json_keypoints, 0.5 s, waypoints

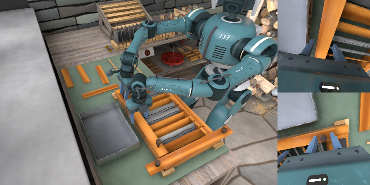R 613 -57 882, 17 0 -99, 0 -100 0, 42. L 612 114 869, 0 1 -100, -100 -1 0, 60. Base. Camera 888 642 1544, -35 -67 -66, -89 46 0
{"right": {"points": [593.3, -57.0, 1000.0, 613.4, -25.5, 881.7, 613.4, -87.9, 881.6]}, "left": {"points": [612.7, 112.9, 989.0, 572.1, 113.6, 869.1, 652.5, 114.1, 868.9]}, "base": [0.0, 0.0, 0.000]}

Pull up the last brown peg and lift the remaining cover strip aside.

{"right": {"points": [593.6, -57.2, 999.9, 613.6, -47.0, 881.6, 613.6, -67.0, 881.6]}, "left": {"points": [612.7, 112.8, 989.2, 599.7, 113.7, 869.3, 625.1, 113.9, 869.2]}}
